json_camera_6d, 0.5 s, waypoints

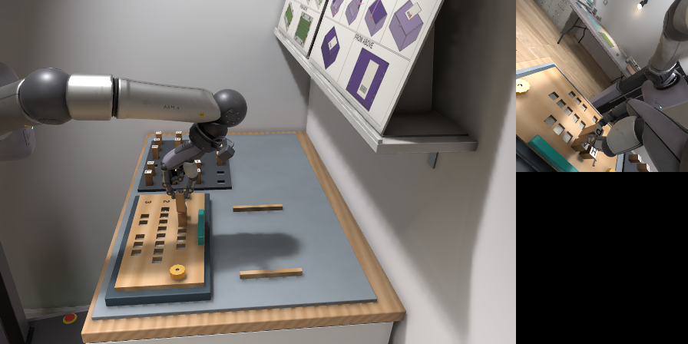R -156 44 819, -3 88 47, -100 0 -6, 5, tips 13 27 104, 13 51 105, 6 38 52, -9 36 47. Base. Camera 552, 3 -88 -47
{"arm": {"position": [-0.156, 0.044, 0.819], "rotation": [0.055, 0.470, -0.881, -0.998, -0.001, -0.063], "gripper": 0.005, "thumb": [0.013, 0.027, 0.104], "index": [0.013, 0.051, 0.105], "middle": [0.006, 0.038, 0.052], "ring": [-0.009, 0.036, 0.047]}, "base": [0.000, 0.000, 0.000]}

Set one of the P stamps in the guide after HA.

{"arm": {"position": [-0.157, 0.079, 0.830], "rotation": [0.108, 0.468, -0.877, -0.994, 0.025, -0.109], "gripper": 0.000, "thumb": [0.014, 0.040, 0.100], "index": [0.015, 0.038, 0.101], "middle": [0.006, 0.038, 0.052], "ring": [-0.009, 0.036, 0.047]}, "base": [0.000, 0.000, 0.000]}
